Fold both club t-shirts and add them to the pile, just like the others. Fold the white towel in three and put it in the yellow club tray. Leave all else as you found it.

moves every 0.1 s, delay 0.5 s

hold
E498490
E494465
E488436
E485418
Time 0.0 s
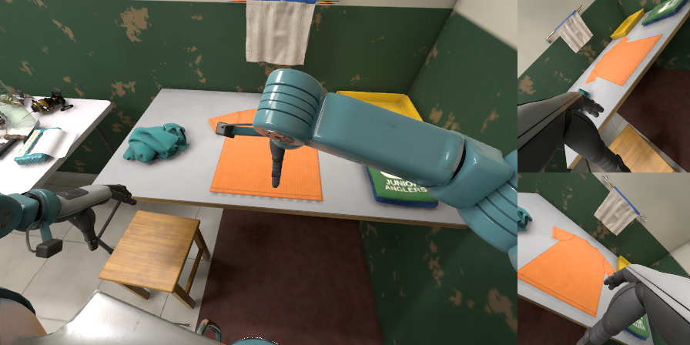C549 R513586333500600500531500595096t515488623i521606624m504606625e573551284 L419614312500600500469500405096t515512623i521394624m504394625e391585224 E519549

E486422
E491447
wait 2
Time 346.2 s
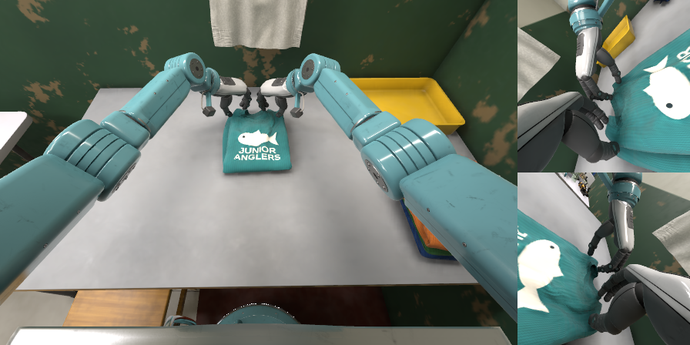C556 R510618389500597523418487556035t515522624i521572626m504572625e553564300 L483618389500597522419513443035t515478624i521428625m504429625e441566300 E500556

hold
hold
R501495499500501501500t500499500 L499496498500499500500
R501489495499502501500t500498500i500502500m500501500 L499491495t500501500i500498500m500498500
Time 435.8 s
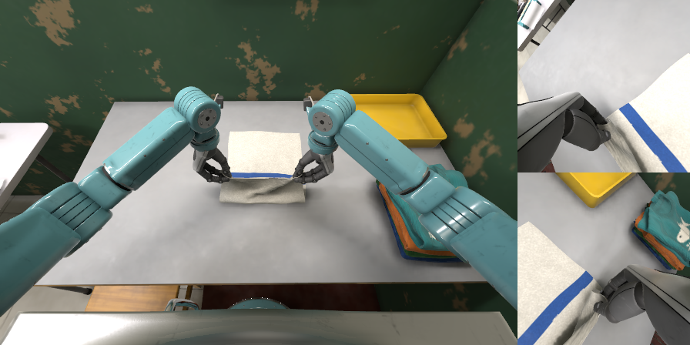C556 R527628334441581496580559491000t517543623i520554624m505546623e583586284 L479628336559580497580441510000t511455622i518446625m503448624e424586286 E500556

R501512513497504498500e488490509 L501512514497496501500e516490508
R501509510498503499500e492490509 L501510510498496501500
R501507506499503499500e496493507 L500507506498497501500
R500504504 L500504504
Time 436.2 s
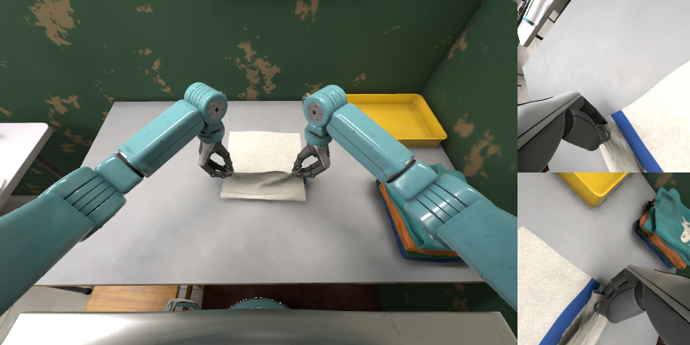C555 R528632341442581495581556481000t517542623i520555624m505545623e577584289 L480632343557582496581444520000t511455622i518446625m503448624e430582291 E500556

hold
R500501501500500500500
L500500500
R500500500
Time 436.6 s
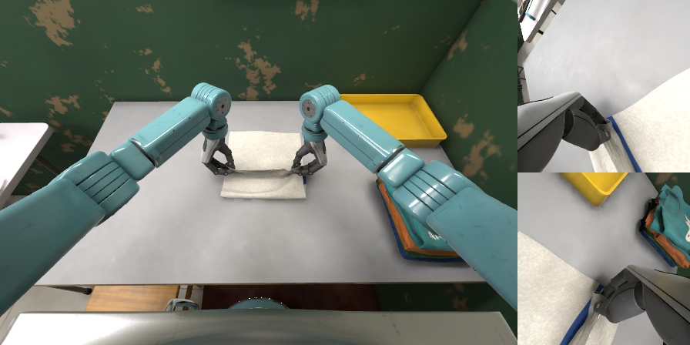C556 R528637347443582495580554474000t517542623i520555624m505545623e571580293 L480638348557582495580447527000t511455622i518446625m503448624e437578295 E500556

hold
hold
R501498498 L500498499
R501495496499500500500 L500495497
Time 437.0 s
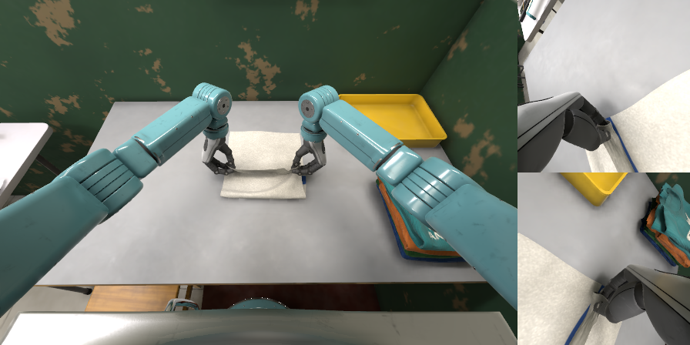C555 R528638347444583495580553474000t517542623i520555624m505545623e571579294 L480638349556582495580447528000t511455622i518446625m503448624e438577296 E500556

R501491494 L500492494
R501488491 L500489491
R501488489 L501488489e486499500
R502489488 L501489489e484495501
R501491487 L501491488e485496501
R501493486 L501493486e487500498
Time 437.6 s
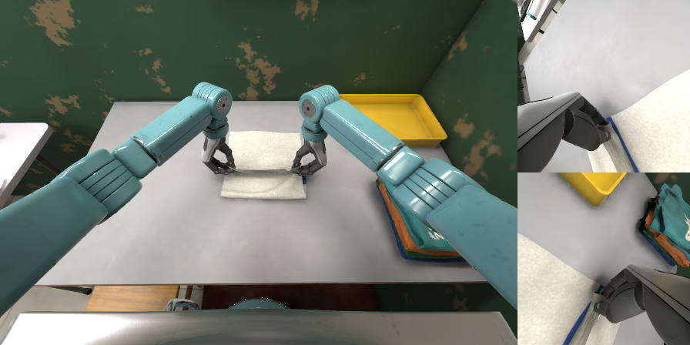C556 R528637347444583495580553473000t517542623i520555624m505545623e571579293 L480637349556582495580447528000t511455622i518446625m503448624e438577295 E500556

R501494483 L501494483
R502495482e515501494 L501495482
R501497486499500501500e513497497 L501497487
R501501494e508497500 L501501494
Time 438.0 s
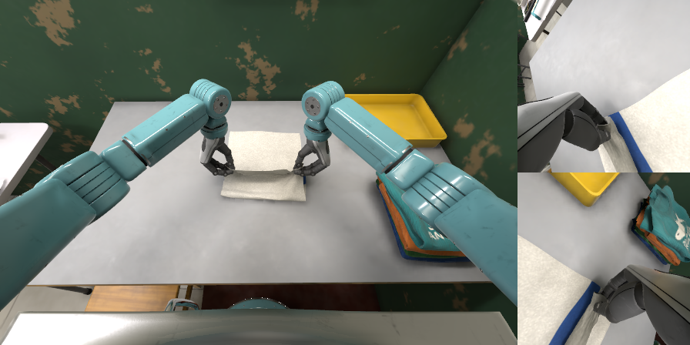C555 R529632342444583495580553473000t517542623i520555624m505545623e576580292 L480633344556583496580447528000t511455622i518446625m503448624e432577295 E500556

R502507503e501498502 L501507503
R502512510 L501512510
R502513512 L501513512
R502514511 L501514511
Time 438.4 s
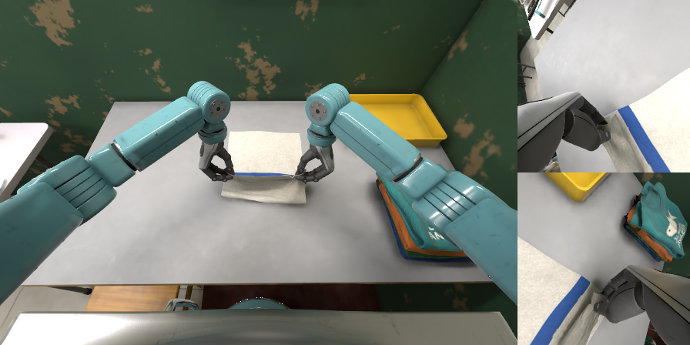C555 R529629335444583495580553473000t517542623i520555624m505545623e581582289 L481630338556583496580447528000t511455622i518446625m503448624e427578293 E500556

R501513510 L499513511
R500512509 L499511510
R500508507 L499508508
R500505504 L500505505
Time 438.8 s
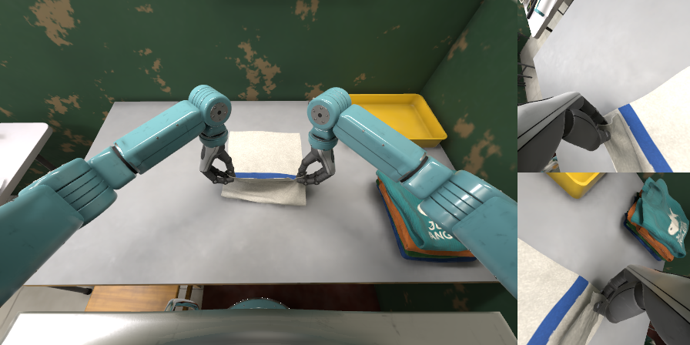C555 R530632335443582494580553473000t517542623i520555624m505545623e582581289 L481632338556582495580447528000t511455622i518446625m503448624e428579293 E500556

R501502502 L500503502
hold
R500500500
hold
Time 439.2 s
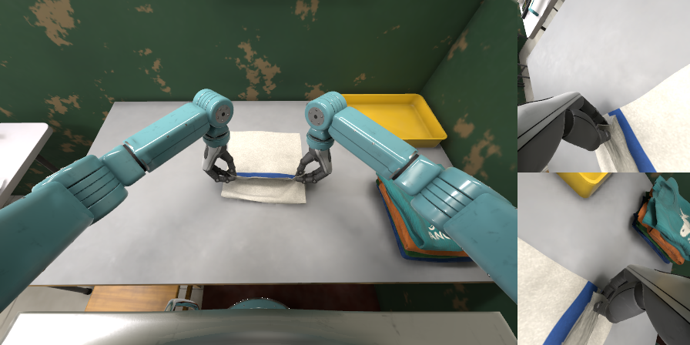C556 R530638340443582494580553473000t517542623i520555624m505545623e578581290 L481638342556582495580447528000t511455622i518446625m503448624e432578294 E500556

L499500501
R500500502 L499500503
R500501504 L500500506
R500501505500501499500 L500500507
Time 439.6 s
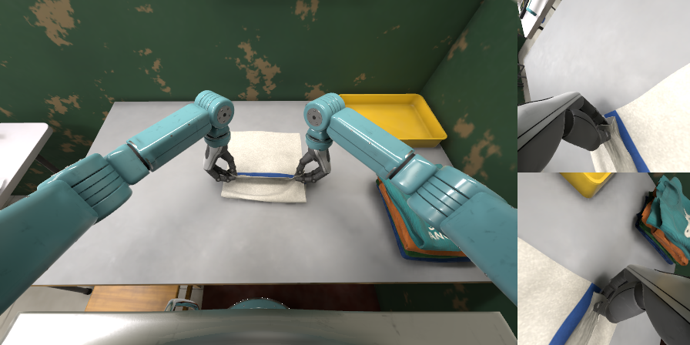C555 R530639341443582494580553473000t517542623i520555624m505545623e577581291 L482639344556582495580447528000t511455622i518446625m503448624e434578294 E500556

R500501505 L499500508
R500501504 L499500508
R500501504501500500500t502522490 L500500507t507480491i502516493
Rt501514494i500492497m499501500 L500500504t506489495i502510495m501502498
Rt499497499i501504500m500515503 Lt505506500i503496499m501492500
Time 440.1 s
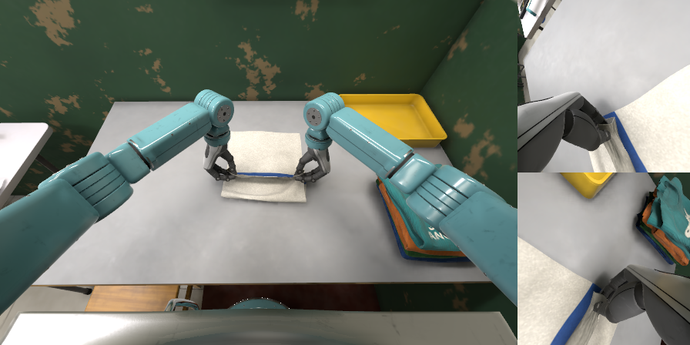C555 R530639342443582494580553473000t517542623i520555624m505545623e577581291 L481639345556582495580447528000t511455622i518446625m503448624e435577295 E500556

Rt499485501i501512501m499519502 Lt504518503i502487501m501488501
Rt498482501i501513501m500517501 Lt503520503i502485501m500486501
Ri501510501m499513500 Lt501516502m500490501
Rt499494500i501504500m500507500 Lt500506500i500496500m500495500
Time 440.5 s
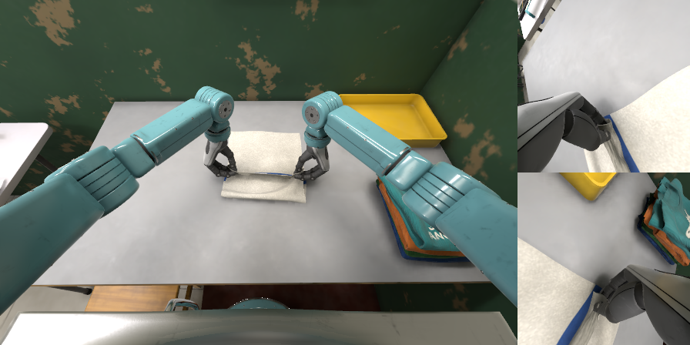C555 R530640344444582495580553472000t517542623i520555624m505545623e575580292 L481639348556582495580447528000t511455622i518446625m503448624e438575296 E500556

Rt500499500m500504501 Lm500499500
hold
hold
hold
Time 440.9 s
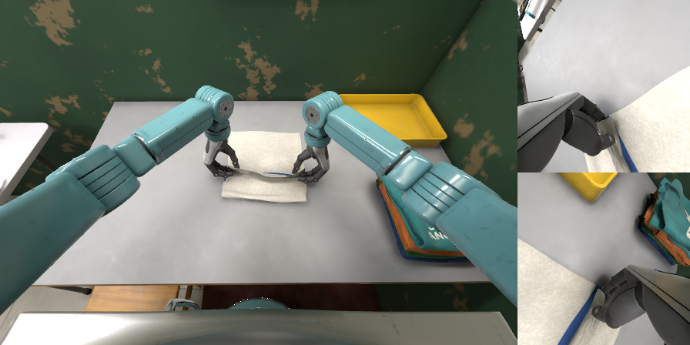C555 R530640344444583495580553472016t516532624i521564625m504562625e575580292 L481639349556583495580447528017t515468624i521436625m504437625e438575296 E500556

hold
hold
hold
hold
